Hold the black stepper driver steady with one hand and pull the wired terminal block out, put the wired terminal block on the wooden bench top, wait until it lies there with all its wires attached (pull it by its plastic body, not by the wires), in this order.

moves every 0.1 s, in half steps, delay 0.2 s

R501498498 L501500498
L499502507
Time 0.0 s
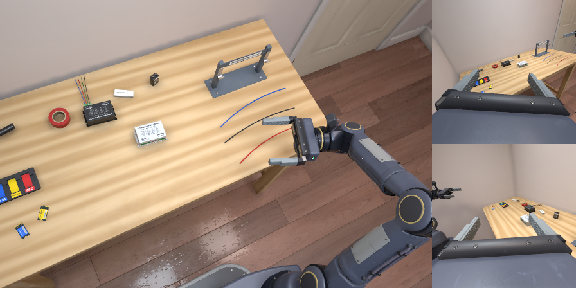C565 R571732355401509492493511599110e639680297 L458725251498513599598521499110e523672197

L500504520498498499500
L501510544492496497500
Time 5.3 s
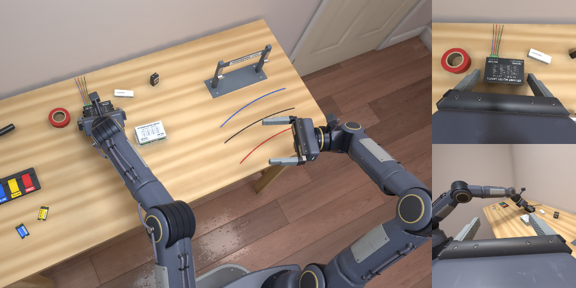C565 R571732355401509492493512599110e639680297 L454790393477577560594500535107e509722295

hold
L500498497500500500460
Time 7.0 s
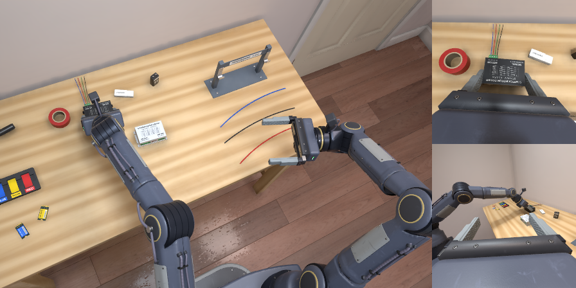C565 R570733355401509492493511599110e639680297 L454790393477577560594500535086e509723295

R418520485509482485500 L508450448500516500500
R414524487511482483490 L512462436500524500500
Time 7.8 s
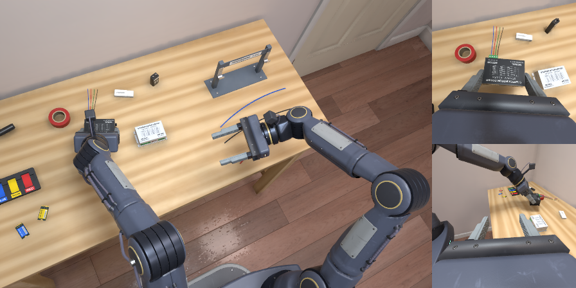C565 R537743350410533471470502595068e628684310 L458776371496577564600500506086e501696276

R420528486509484485500 L514496427498536499500
R420530486512482484490 L513500424500536500500
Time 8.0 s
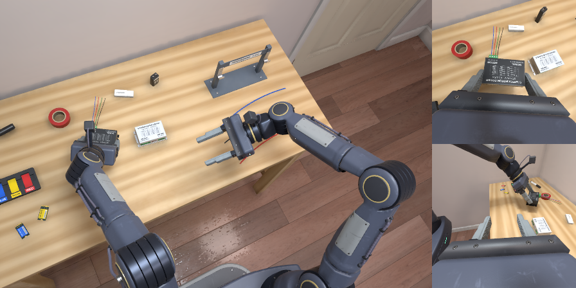C565 R527746349414539467464499593058e622686314 L460776363505577564600501492086e496692269

R420532486512482484500 L513502424500536500500
R420534486509484485494 L513504424500536500500
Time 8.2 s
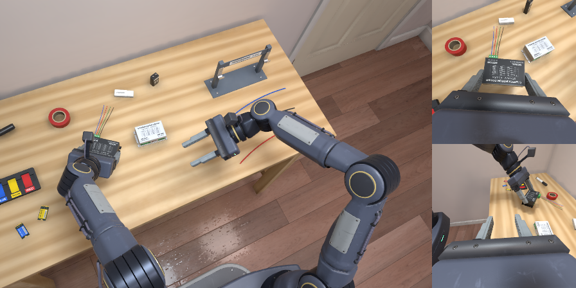C565 R518749347419546463458499591048e614688317 L462775355513577563598500479086e492690263

R421536484509484485500 L515508425500534500500
R423538486512482484500 L515512425498534499500
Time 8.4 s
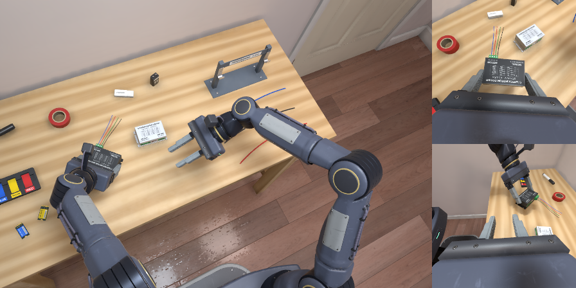C565 R512752346424551460452497588038e606691320 L463775349520577561595500469086e489688258

R425540485512482484500 L515518428498532499500
R427546486511484486500 L511524430500530500500
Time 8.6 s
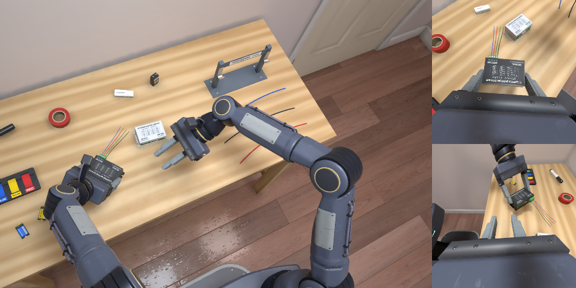C565 R500757344431558456445498584032e597695322 L465777339529577557589501454086e487687253

R431550484511484486500 L511530440501526498500
R438554482509484485500 L511536450500520500500
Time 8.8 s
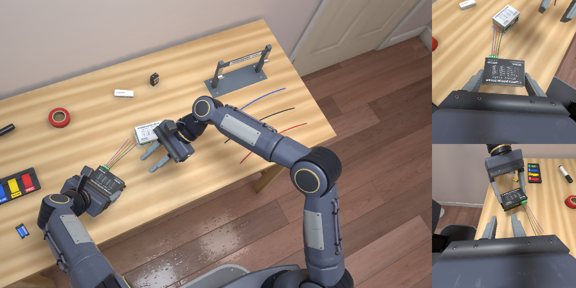C565 R492762343438564454439498579032e587699323 L466779331536577553582500443086e484687250

R452552483510486487500 L509538466500510500500
R471544488507488491500 L503532482500504500500
